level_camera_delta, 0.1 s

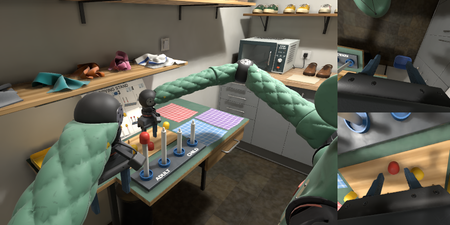R -96 567 935, 1 100 0, -68 1 -74, 56. L -132 382 370, 0 100 0, -68 0 -74, 71. Base. Camera 645, 0 42 91, 100 0 0

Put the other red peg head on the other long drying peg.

R499517502500500501500 L500500500 B500500500
